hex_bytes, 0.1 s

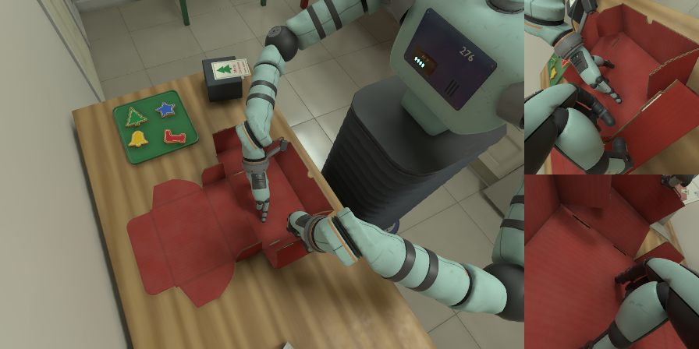R 33 749 329, 0 100 1, 12 1 -99, 62, tips 13 -11 102, 13 91 103, 5 36 62. L 111 646 196, -1 98 -20, 54 -16 -82, 11, tips 14 -21 91, 15 -52 93, 6 -37 55. Base. Camera 759, 4 87 48, 100 -5 0

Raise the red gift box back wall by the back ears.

8008008008008008006938008008008008008008008008007847D378785281A7D5C338037E77F98008008008007FB817800800800
